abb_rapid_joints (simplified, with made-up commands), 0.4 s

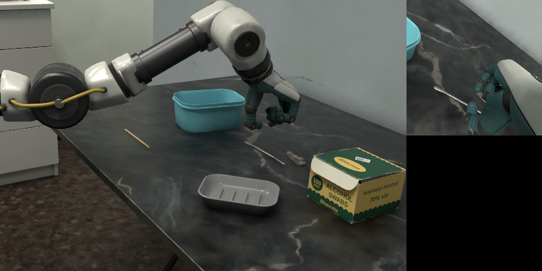R joints 106 20 38 18 -85 -13, 792 -409 52, 0 9 -100, 100 1 0, 7, tips 18 31 106, 18 63 108, 6 43 74, -10 40 66, -21 39 59. Torso joints 53. Camera 161 -1144 407, 52 78 -36, 84 -54 5
MoveAbsJ [106.1,19.7,38.4,18.0,-85.3,-13.2], v10, fine, tool0;
g_MoveTo 7.1;
Set_thumb [18.1,30.9,106.1];
Set_index [18.0,62.8,107.5];
Set_middle [6.0,43.2,73.8];
Set_ring [-10.1,39.9,65.9];
Set_little [-21.5,39.2,59.5];
Set_torso [53.2];

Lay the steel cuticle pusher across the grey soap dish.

MoveAbsJ [105.8,19.7,37.9,18.2,-84.6,-13.3], v10, fine, tool0;
g_MoveTo 7.0;
Set_thumb [18.1,30.8,106.1];
Set_index [18.0,62.4,107.4];
Set_middle [6.0,43.2,73.7];
Set_ring [-10.1,40.0,65.7];
Set_little [-20.7,39.2,59.4];
